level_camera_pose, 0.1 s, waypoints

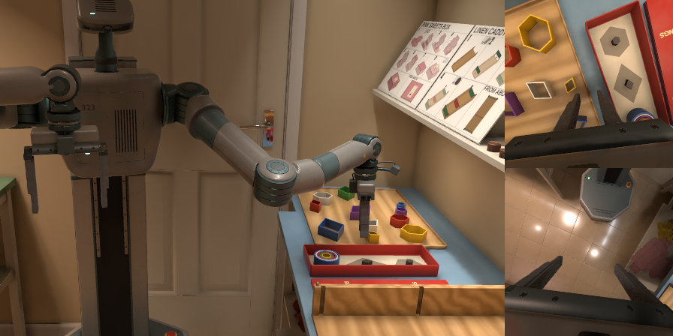R -375 420 1045, 0 100 0, 95 0 32, 128. L 359 634 1442, 7 100 -2, -15 -1 -99, 42. Base. Camera 694, 1 30 95, 100 -4 0
R406605511500600500595500532128 L590659611507600498485499401042 B500500500

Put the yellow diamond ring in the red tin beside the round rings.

L599659620500600500498500400042
